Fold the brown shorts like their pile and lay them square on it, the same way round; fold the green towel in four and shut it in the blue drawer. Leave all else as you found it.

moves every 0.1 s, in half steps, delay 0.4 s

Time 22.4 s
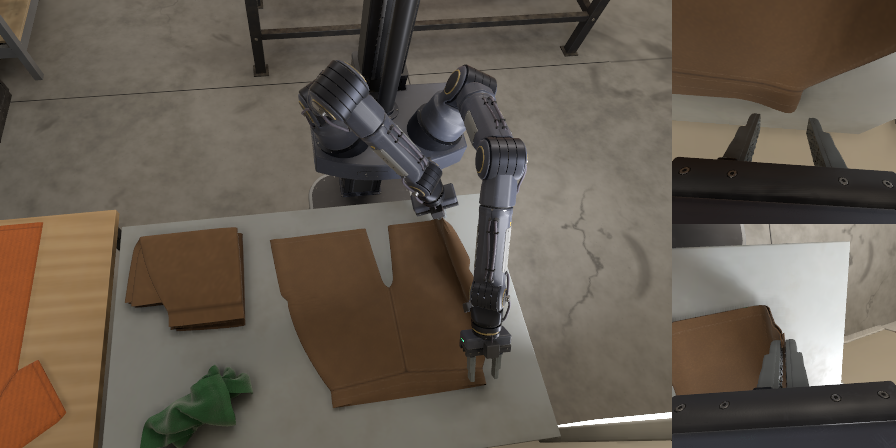C564 R584776395542591505590458510004e506666405 L602792289509571430599500512050e596701391

L499506502
hold
hold
R499498502501500498500 L497504503501500498494
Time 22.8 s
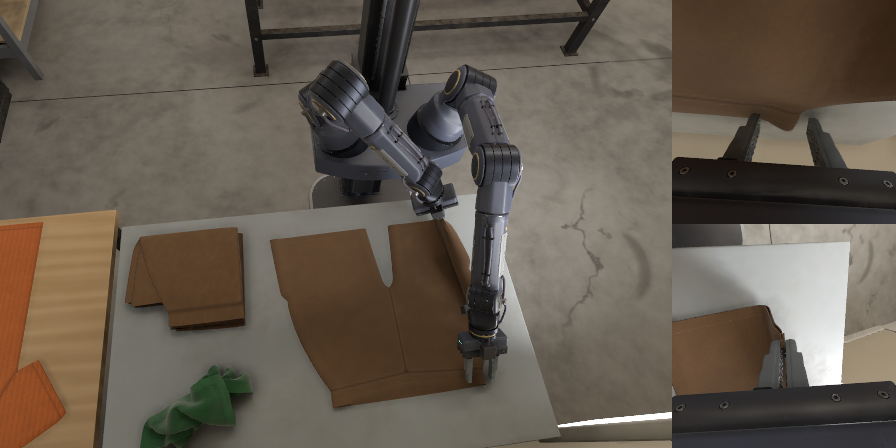C564 R584776395542591505590458510004e506666405 L603798289509571430599500512050e595705390

L495504503501500498488
L493506502
L495506503502500501482
L499504504
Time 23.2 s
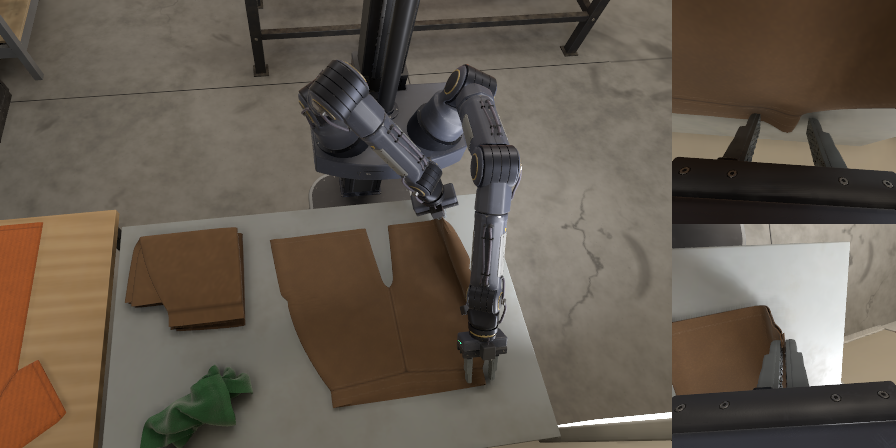C564 R584776395542591505590458511004e507666405 L602798289508570429599500512050e595705390

L499506502502500499493
L497506503
L497504503501500498493
L495506503
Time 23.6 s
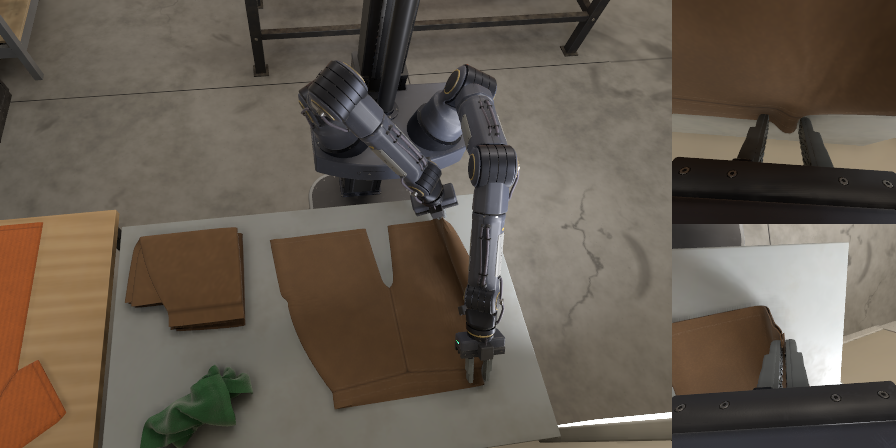C564 R584776395542590506590457510004e506666404 L601798288508570429599500512031e594705390

L497506503502498501494
L495506503
L497506503502500501495
L495504503
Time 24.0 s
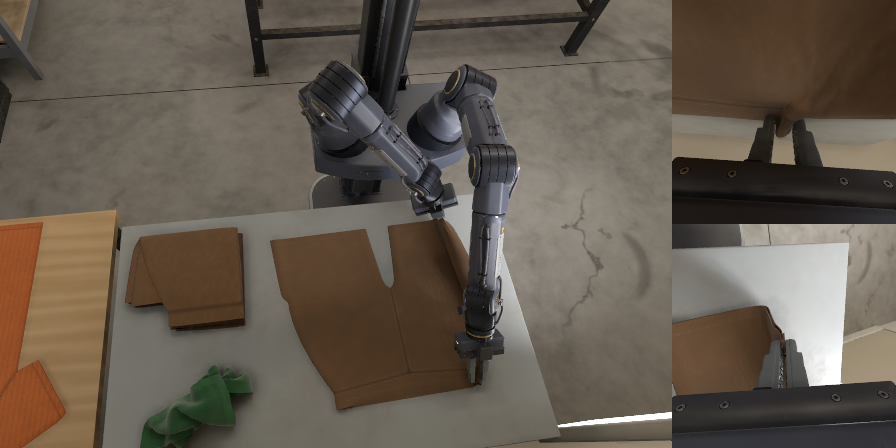C564 R584776395542590506590457510004e506666404 L600798288508570429599500511018e593705390

L495506503501500498495
L493506502501500498495
L495506503502500501495
hold
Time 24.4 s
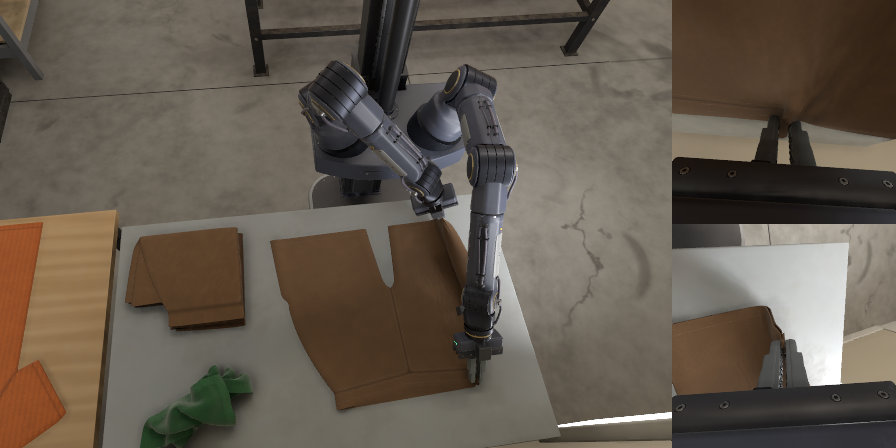C564 R584776395542590506590457510004e506666404 L600798288508570429599501512010e593705390

hold
hold
hold
L497506503
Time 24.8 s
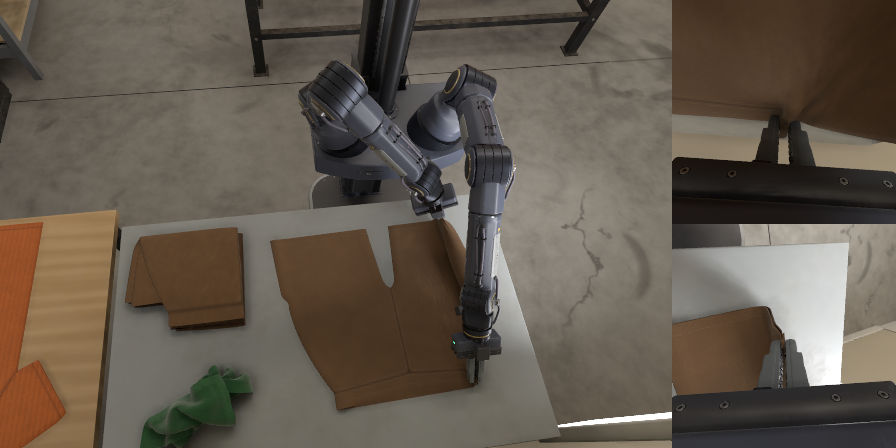C564 R584776395542590506590457510004e506666404 L599798288508570429599500512009e592706390

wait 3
R496492501 L497498503
R489484501499500498500 L497490503
R484476499499500496500 L493478502
R477470500502500494500 L491466502
R475468501 L489462501
R475468501501500496500 L490464499
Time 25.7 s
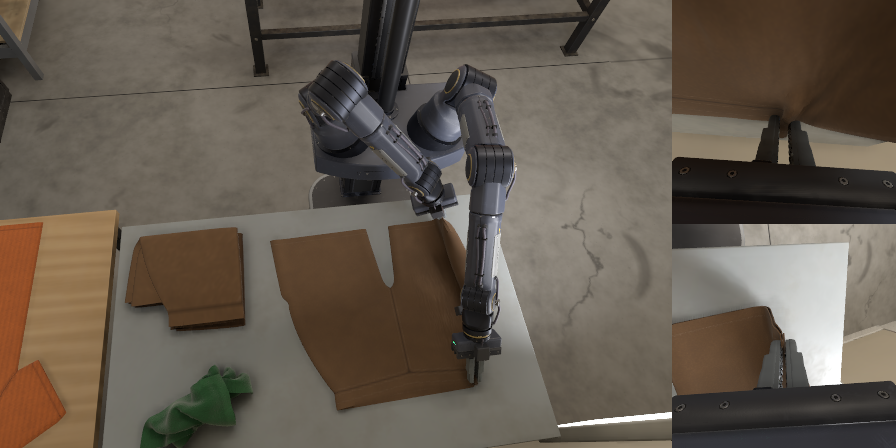C564 R583775395542590506590457510004e506666405 L599798288508570429599500512009e592705390

R475468499499500496500 L488466499
R473468499e453496511 L486466498
R471470500501500496500e454498514 L482468499
R473472500501500496500e458496517 L478470498
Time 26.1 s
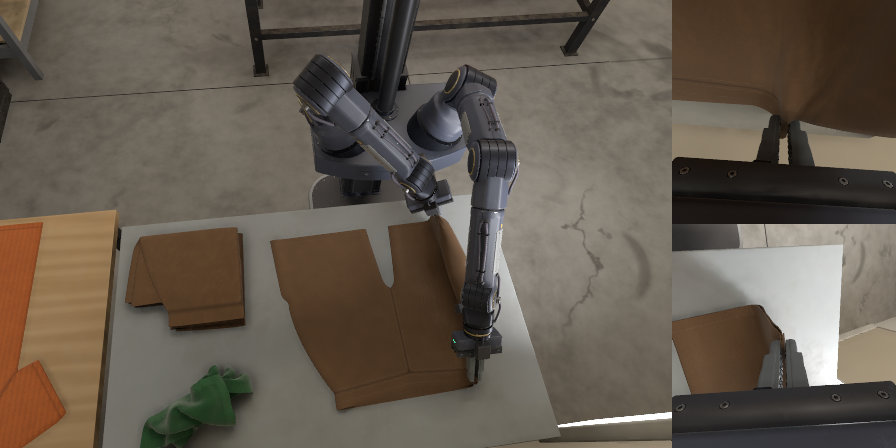C564 R579770394545589506589455510004e498664407 L597792288508571430599500512008e592701391

R473470500501500496500 L476470497
R473472500501500496500 L478470498
R477478502 L482476499
R484484504501498498500 L485484500
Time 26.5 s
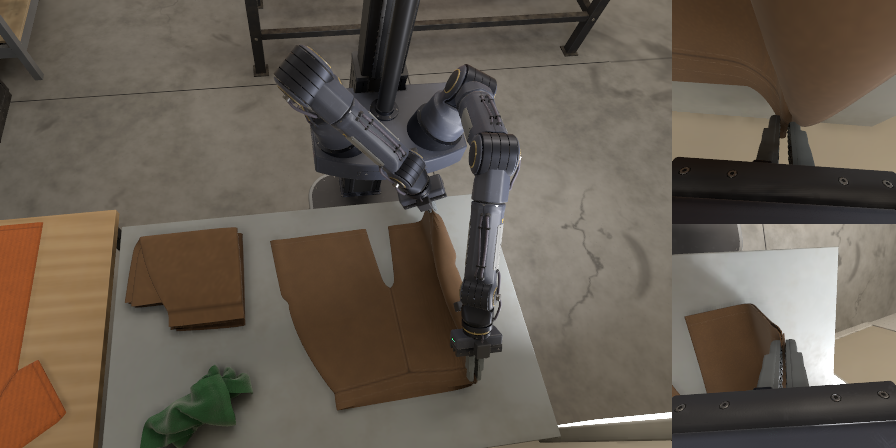C564 R573763394547588506587452510004e488662411 L594786288508571430599500512008e592698393

R493490502 L492492500
R498496501
hold
hold
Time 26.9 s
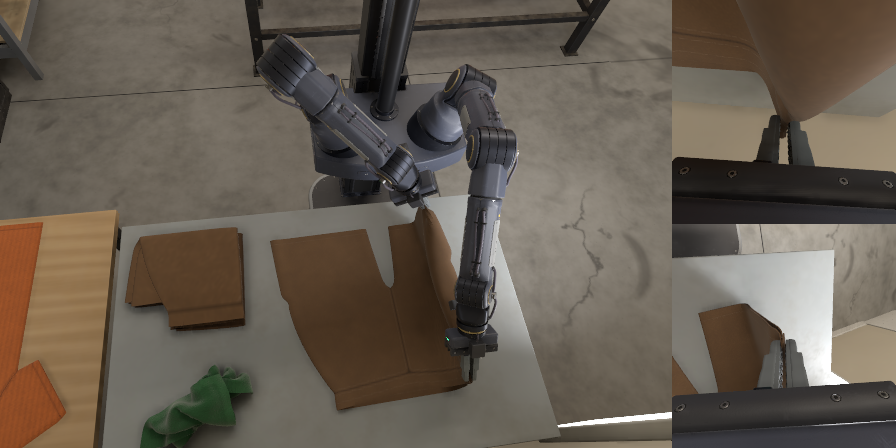C564 R568758394549587506586450510004e481661415 L589780287508571430599500512008e590695394

L501498502
hold
R504490501 L501490502
R506476500 L499482504
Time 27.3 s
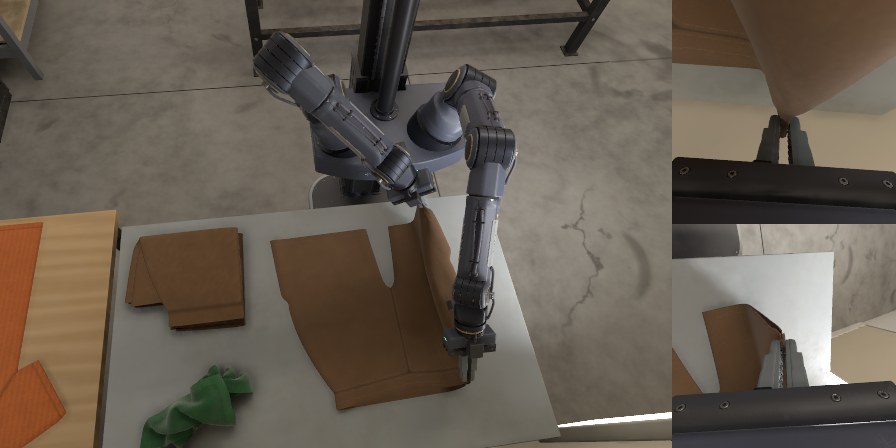C564 R567757394550587507586450510004e479661416 L588779287508571430599500512008e589695394

R506466500 L497476503
R506464502 L496474505
R504474501 L499480504
hold
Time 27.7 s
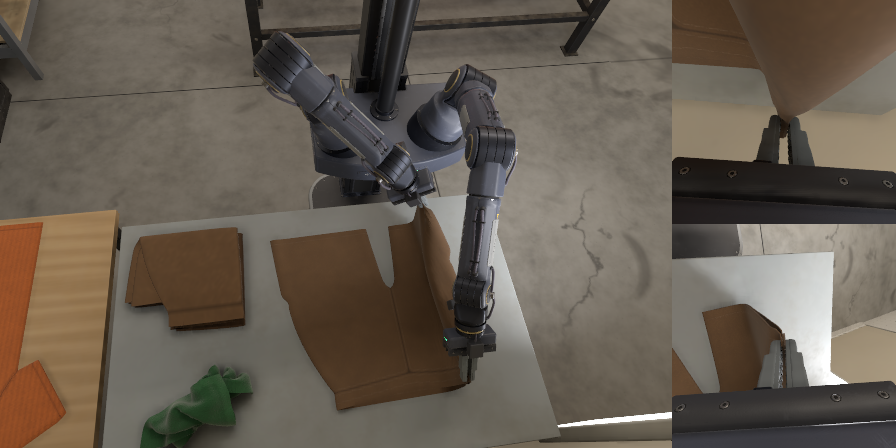C564 R567756393550587507586450510004e479660417 L588779287508571430599500512008e589695394

hold
R501500502
L499498502
hold
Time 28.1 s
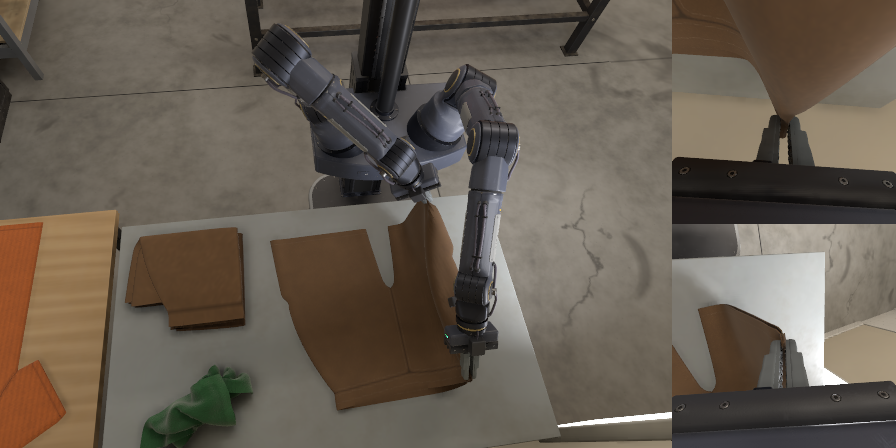C564 R568750393550587507586450510004e479659420 L588774287508571430599500512008e590692396

hold
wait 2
B500499500
B500492500
B500480500
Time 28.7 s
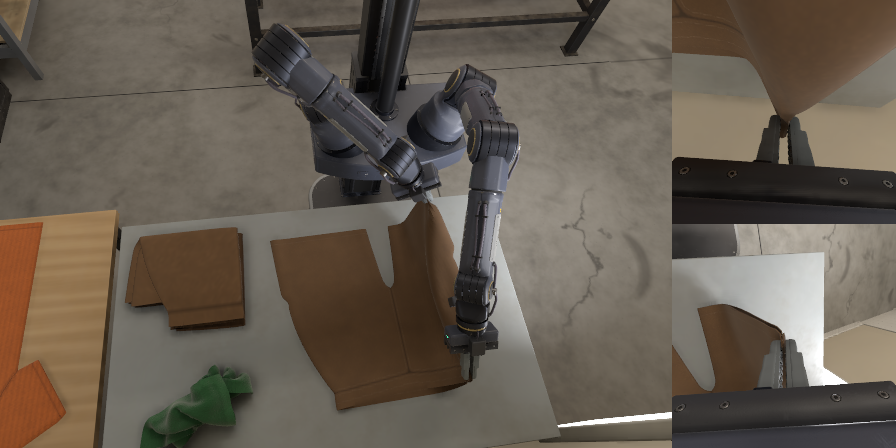C564 R568750393550587507586450510004e479659420 L588774287508571430599500512008e590692396

B500467500
R493498502 B500455500
B500446500
B500440500
B500436500
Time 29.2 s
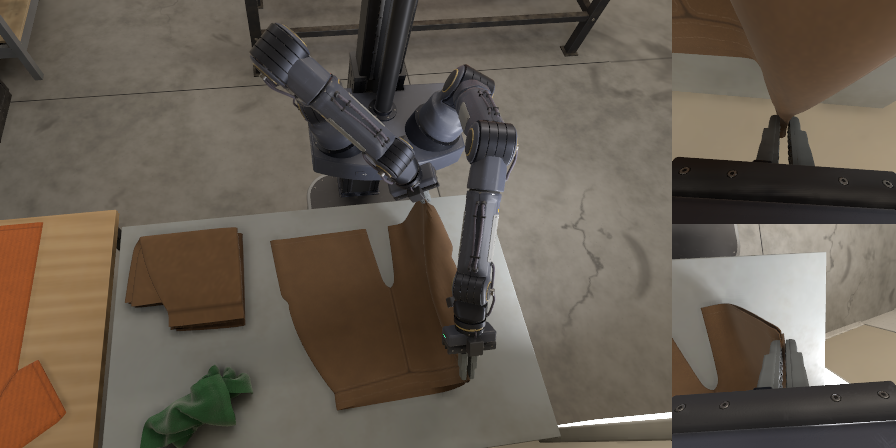C564 R565750393549587507586450510004e475659419 L585774287508571430599501512008e586692395

B500436500
B500440500
B500446500
B500454500
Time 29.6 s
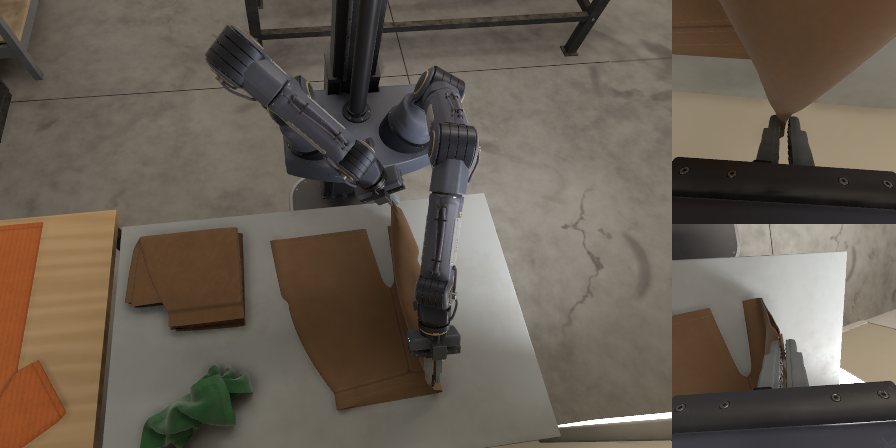C564 R543750390550587507586450510004e453659417 L563774284508571430599500512008e565692393

R503500503 B500465500
B500478500
hold
hold
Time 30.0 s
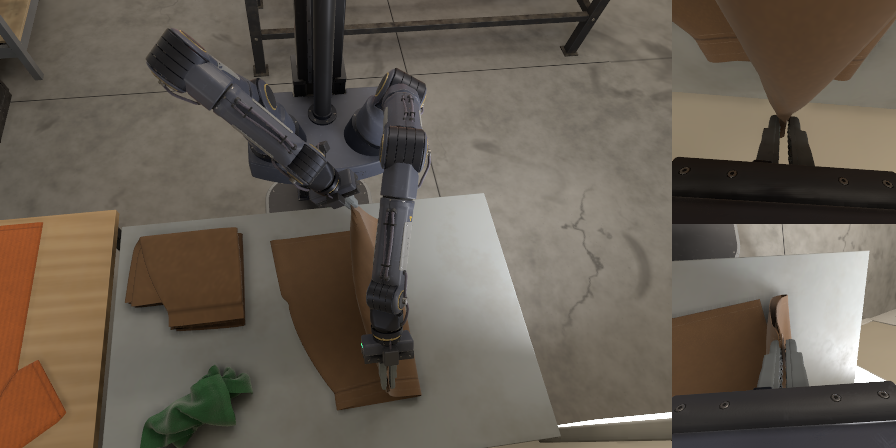C564 R517750387550586507586450510004e428659414 L537774281508571430599500512008e539692390

hold
hold
hold
hold
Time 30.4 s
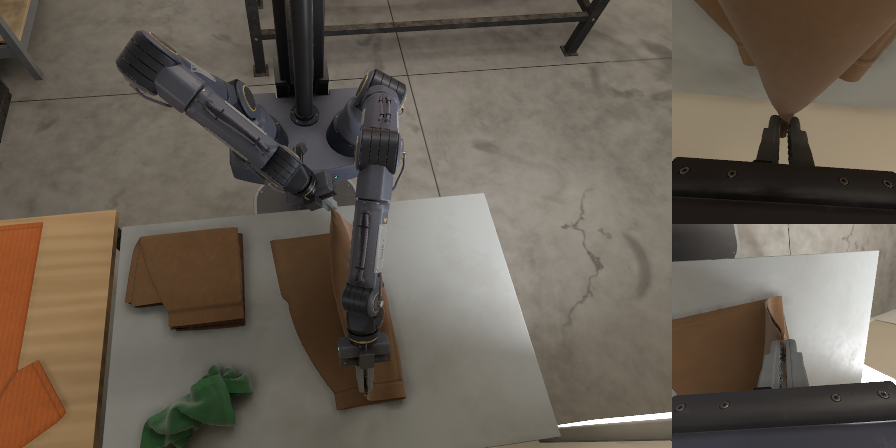C564 R507750386550586507586450510004e418659412 L527774280508571430599500512008e529692388

hold
hold
hold
R492504500 L499502502501500498500
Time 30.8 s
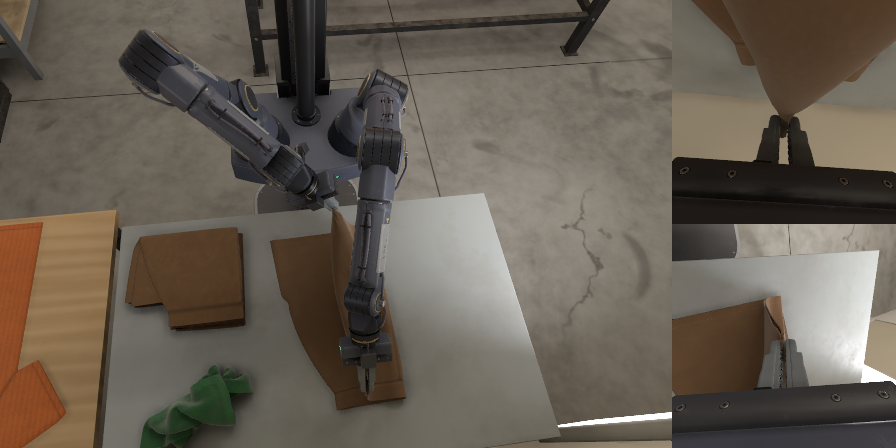C564 R507750386550587507586450510004e418659413 L527774280508571430599500512008e529692388

R482510499501500498500 L498506501
R470518497499500496500 L494510500500500494500
R464524496499500496500 L492512498500500492500
R460530495501500496500 L492514498500500492500
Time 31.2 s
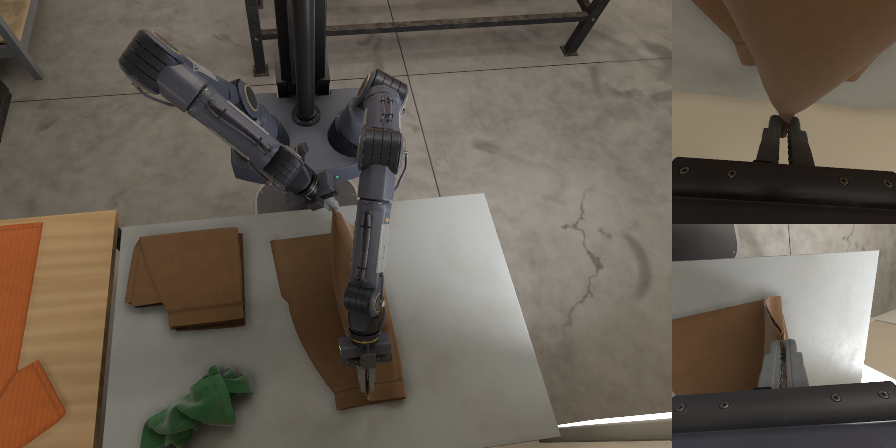C564 R507750386550587507586450510004e418659413 L527774280508571430599500512008e529692388

R462530493501500496500 L494514498500500492500
R464530496499500496500 L494516500500500492500
R466530496499500496500 L494514498500500492500
R466532496499500496500 L496514499500500492500
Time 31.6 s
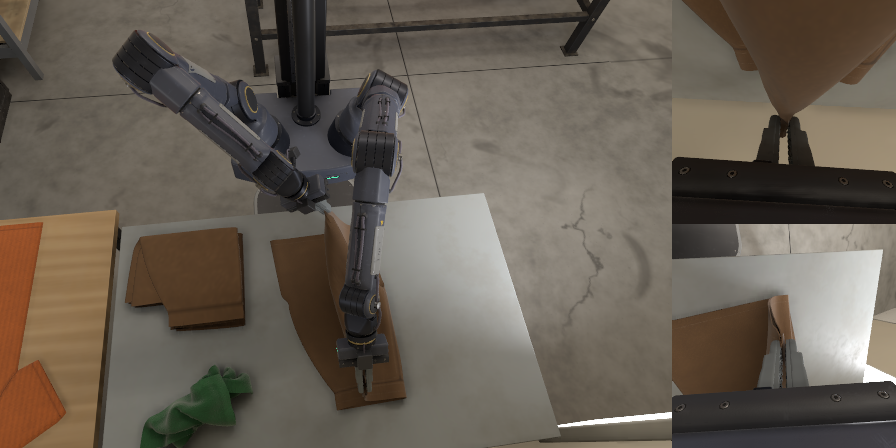C564 R502754385552585506585448510004e414660413 L526776279511571430599496512008e526694388

R466534494501500496500 L494514498500500494500
R468536497501500496500 L494514500500498494500
R470538497499500496500 L494514498500498494500
R471538498499500496500 L494516498500500494500
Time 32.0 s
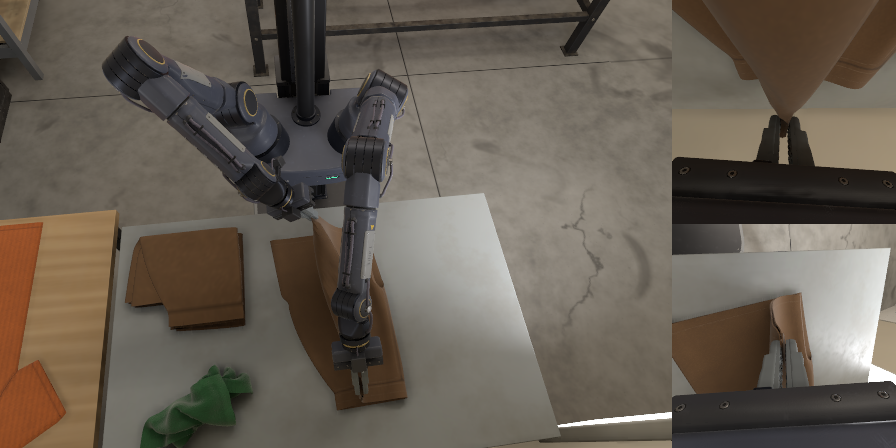C564 R494760384554584507583445510004e409663411 L525780279515570431599490512008e522698387

R472538496501500496500 L494514498500500494500
R474540497501500496500 L494514498502500494500
R476542497501500496500 L494514498502500494500
R478542498501500496500 L496516499499500496500
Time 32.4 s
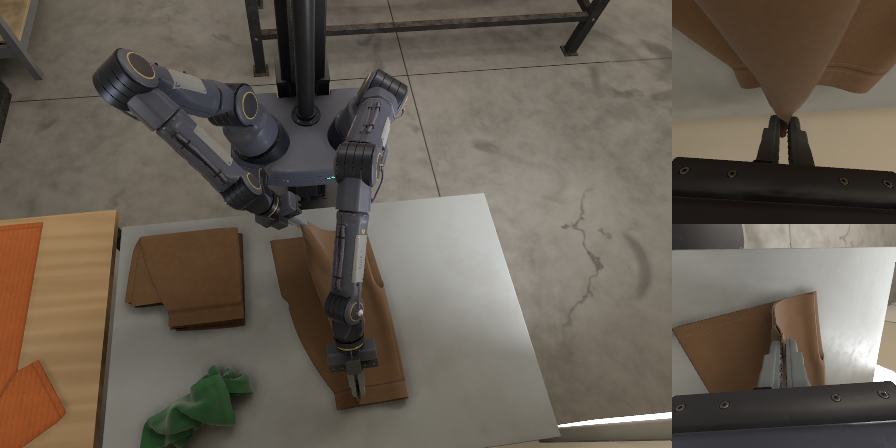C564 R487768382557582507581442510004e404668408 L523783278519570431598485512008e518702386

R480542498499500496500 L496516501499500496500
R482542499499500496500 L496514501500500494500
R482544499501500496500 L496514499502500494500
R484544497 L496516499501500496500
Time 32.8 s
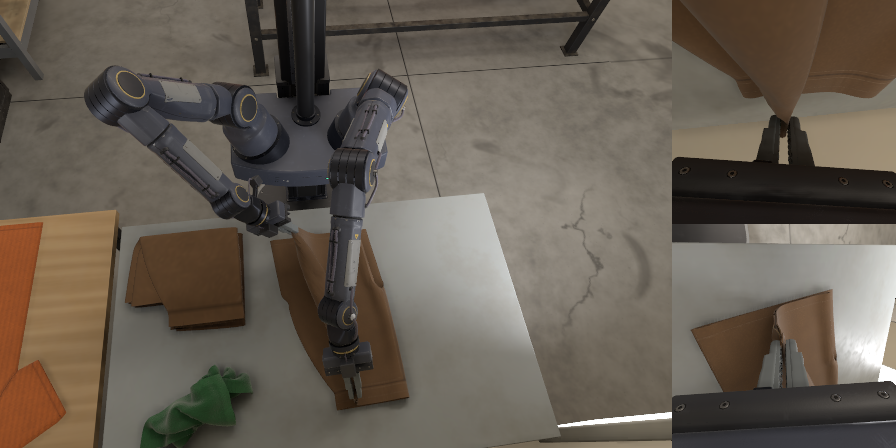C564 R481777381560580508579440510004e398675404 L522787277522570432597481512008e515707385

R486546498501500498500 L498516499499500496500
R492536500 L498512499499500496500
R494526500501502498500 L500508500
R498512501 L501504502501500498500
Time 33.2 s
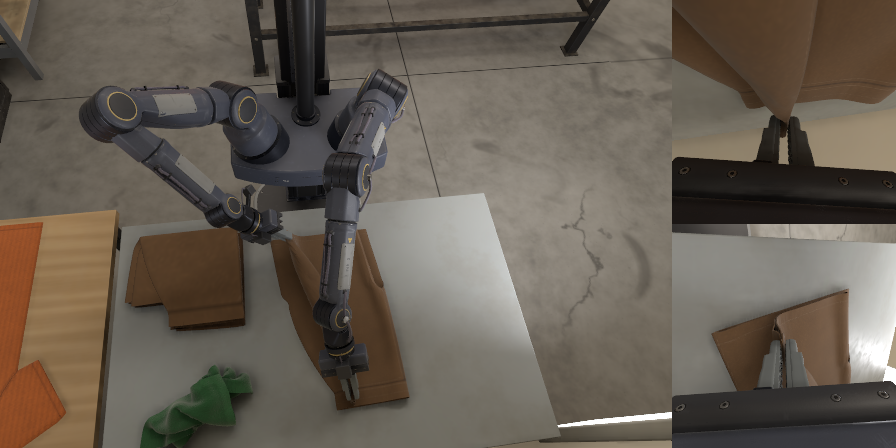C564 R477786380562578508577437510004e392683399 L521790277525569432597477512008e513711385

R499504502
hold
hold
hold
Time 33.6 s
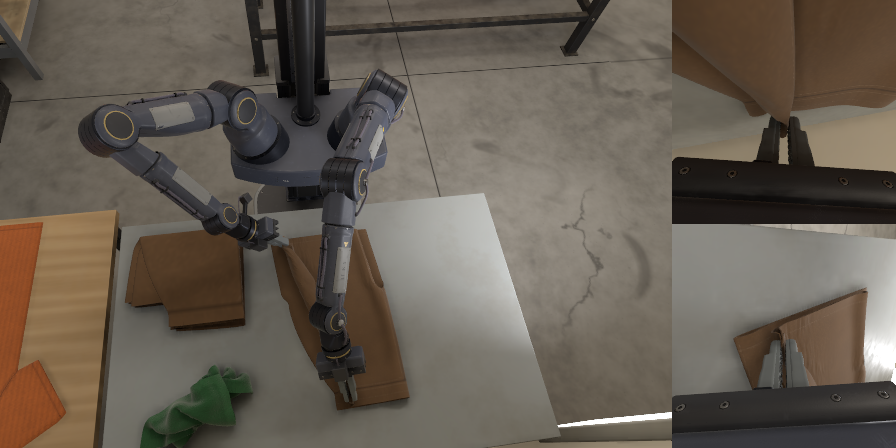C564 R474794380563577508576436509004e389691396 L520793276527568432596474512008e512714384

hold
R502498501
L504498501
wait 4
R501496502498500499510 L499498502500500500510
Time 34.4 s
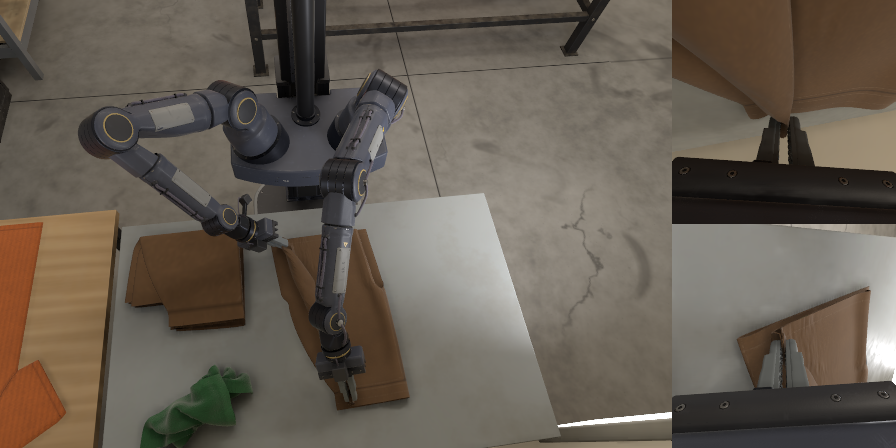C564 R474795379564577508576436509004e389691396 L520794276527568432596474512008e511715384

R501496502498500499512
R499496502 L499498502
R500496500500500500520 L499496502500500500514
R498496499 L499496502
R498496501500500500508 L498496501500500500509
hold
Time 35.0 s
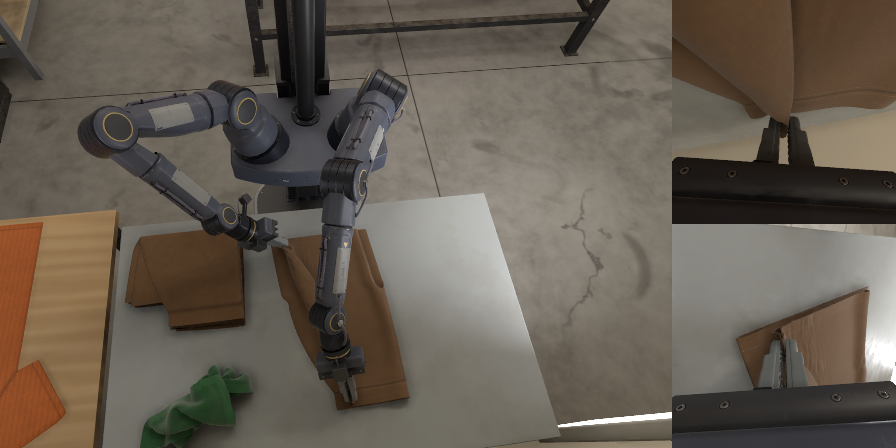C564 R474795380564577507576436509004e389691396 L520794276527568432596474512013e511715384

R499496502 L499496502
L501496502
hold
hold
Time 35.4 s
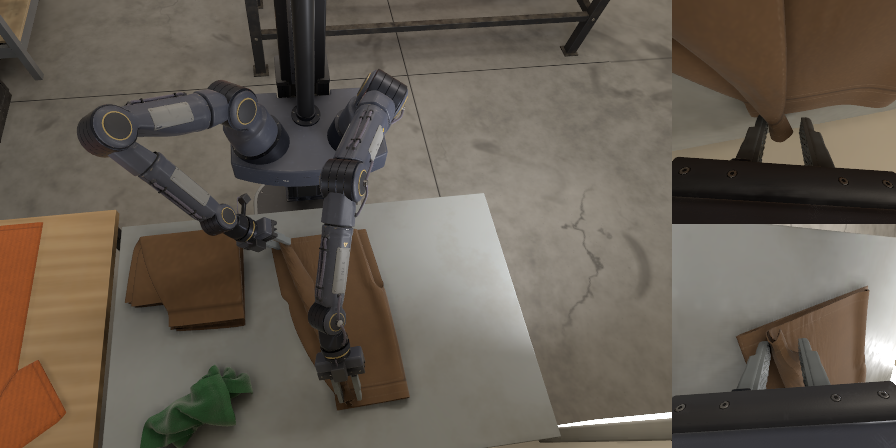C564 R474794379564577507576436509032e388691397 L519793276527568432596474512036e511715384

hold
R496498501 L494498500
R485498500500500500503 L485498500499500502503
R475498499 L475494499
R471496500500500500504 L470490497498500499504
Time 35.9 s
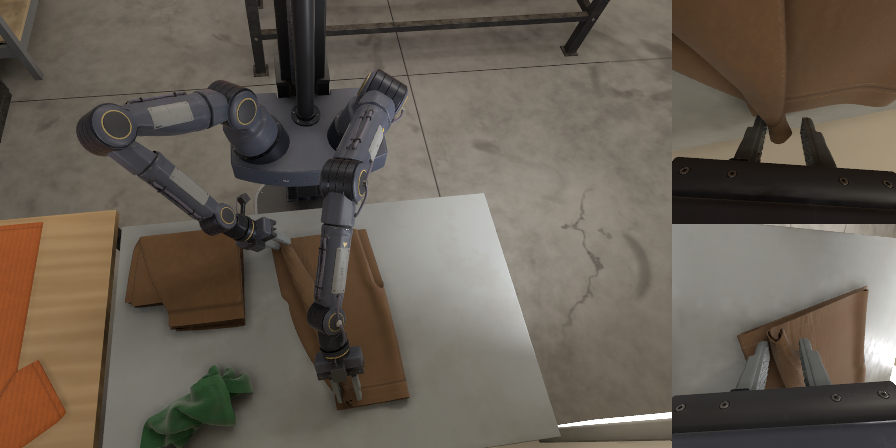C564 R473794379564577507576436509032e388691397 L519793276527568432596474512036e511715384

R471494500 L467490499
R473492499 L470488502500500500500
R476488497 L472482502
R478482498 L474480503
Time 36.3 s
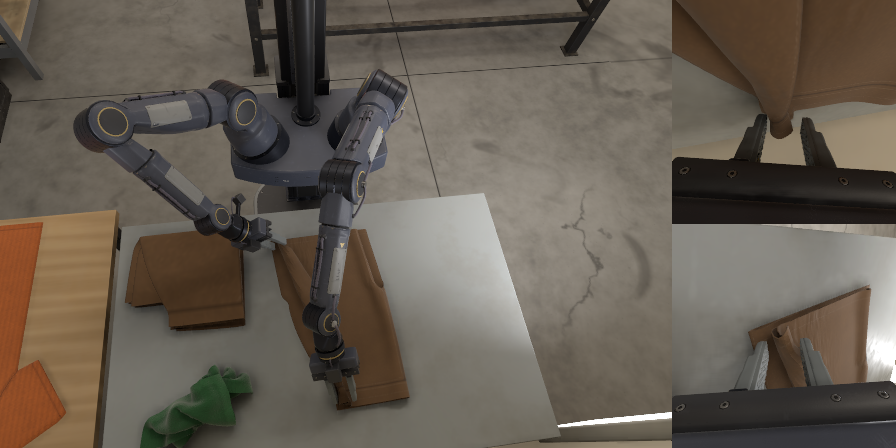C564 R469794379564577507576436509036e386691399 L515792275527568432596474512037e511716385

R479478500 L474476503
R481474501 L476472503
R485474500 L482472503
R492480500 L491480504
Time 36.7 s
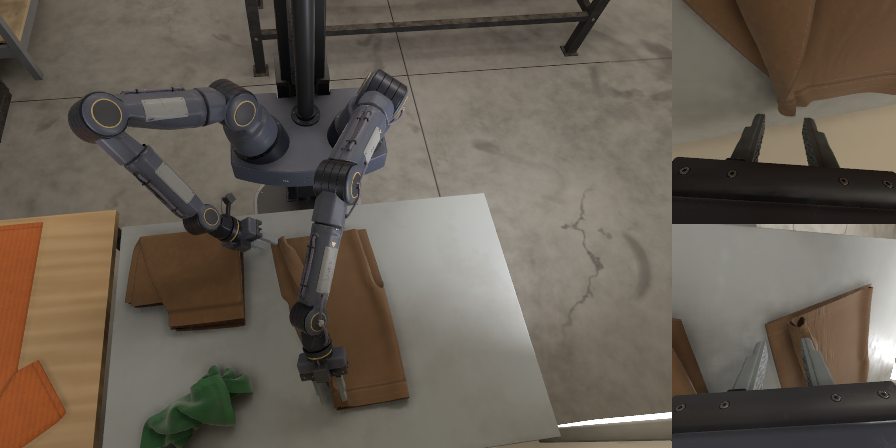C564 R463792378564577507576436509036e383689404 L508790275527568432596474512040e508717385

R498488501 L495488503
hold
hold
hold
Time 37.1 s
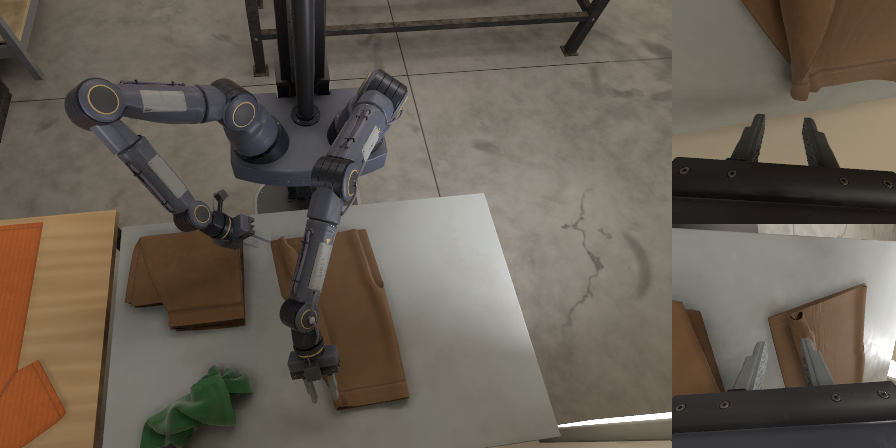C564 R460787378564577507576436509036e382686409 L504785275527568432596474512040e506716386

R501490498497494503500e501496502 L514488510504506499500
R500478494492488506500 L524476517509512498500
R501464490486480511500 L538462526515520498500
R502458486484474512500 L546456534520524495500
R505456483482472513500 L552452538521526493500
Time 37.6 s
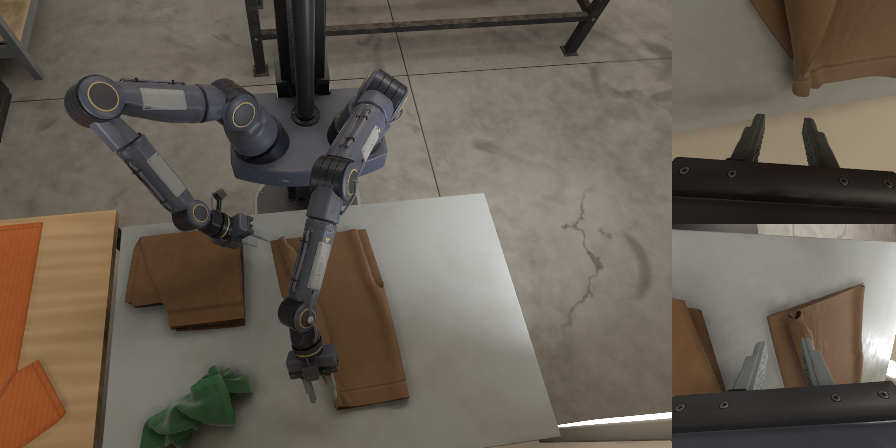C564 R459786378564577507576436509036e382685410 L503784275527568432596474512040e506716386

R506458481482472513500 L548456541520526495500
R508460479482472513500 L548458543522526496500
R510464480482472513500 L546462542522526496500
R511468478482472513500 L546466542523526494500
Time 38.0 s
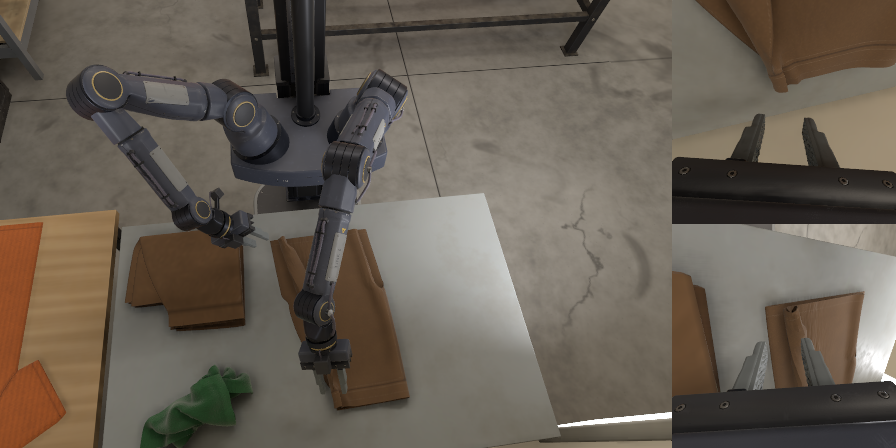C564 R459780375558581509578442524036e386679412 L510777280520574436596471497040e514701388

R512472479482472513500 L547472545523528494500
R513480477483472514500 L543482546522528496500
R514484475483472514506 L544486548520528495503
R515492475484472512500 L540492547518528495500
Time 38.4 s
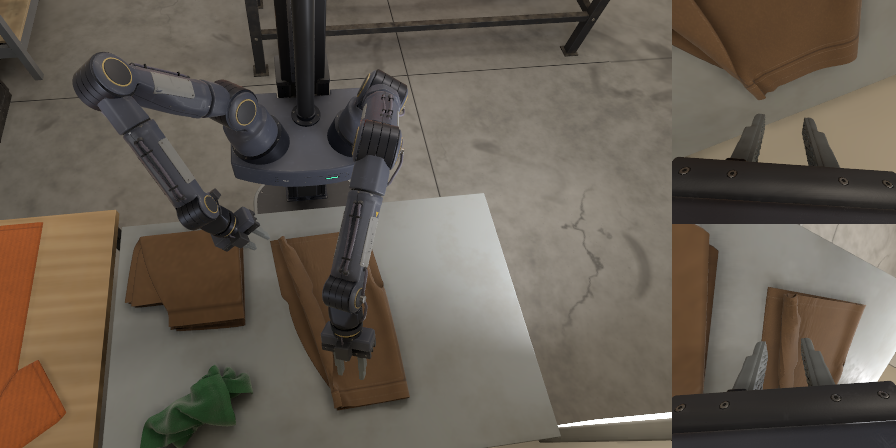C564 R460772371548588509575454547036e391673413 L520769288511583445592470474040e529688391

R517496476486470513517 L540494549516528494505
R521500477490470512500 L540496549516528494500
R528500475492468512526 L541496552516530494503
R533502472492466512500 L541496553516532496500
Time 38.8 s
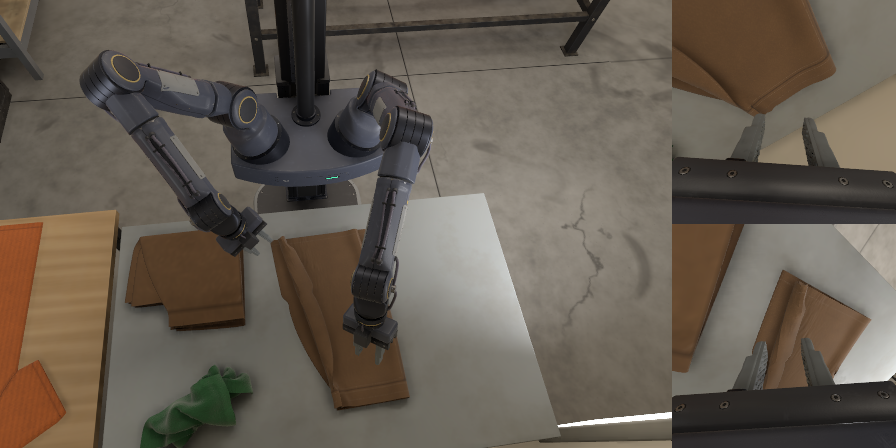C564 R463767365537593506567469567036e396671411 L529765298505590457583472452040e543682394

R539500472492468512511 L540496555516530496500
R544500469492468512500 L540496557516530494500
R549500468492466512510 L538496557516530494505
R553502469493466510500 L536496556516530496500
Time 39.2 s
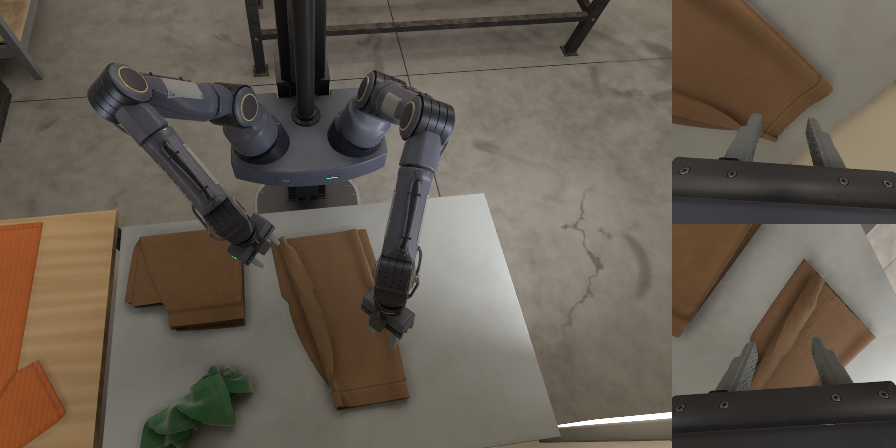C564 R467767360527596506552480583062e401673403 L537764308501595467569476432048e553678398

R558504467491468510510 L537496559516530496503
R562504466490468512500e560532451 L537498561514530494500
R564504465492468512511 L536498563514530494500
R569504464492466512500 L534498562516532494500
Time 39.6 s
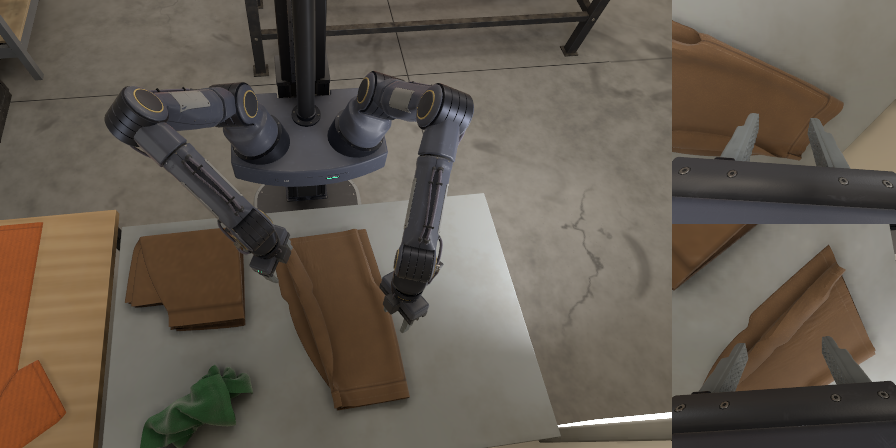C564 R476767353517598506532488594084e410677393 L546763319498598479551483416053e561675403

R569506464493468510505 L532498561516530494504
R556504471493474508500 L525498551514522496500
R540504478494482507500 L517498540509518496500
R520502489495490503500 L508498521504510499500
